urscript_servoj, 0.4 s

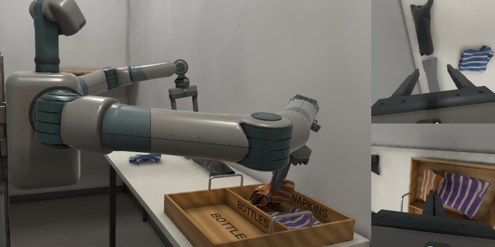R joints 87 41 -82 83 -78 83 -138, 687 -205 99, -1 33 -94, 1 -94 -33, 3. L joints 103 57 -91 79 91 -92 -68, 688 489 190, 17 0 -99, -99 0 -17, 93. Torso joints 604. Base. Camera 10 -1048 445, 40 90 -16, 92 -40 4
servoj([1.5271, 0.7080, -1.4321, 1.4538, -1.3637, 1.4476, -2.4106]) # right
rq_move(250) # right
servoj([1.7994, 0.9946, -1.5915, 1.3714, 1.5919, -1.6076, -1.1919]) # left
rq_move(70) # left
set_torso([0.604])
set_base([0.000, 0.000, 0.0000])

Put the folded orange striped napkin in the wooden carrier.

servoj([1.4977, 0.7365, -1.4145, 1.4512, -1.3461, 1.4201, -2.4509]) # right
rq_move(255) # right
set_base([0.000, 0.000, -0.0005])
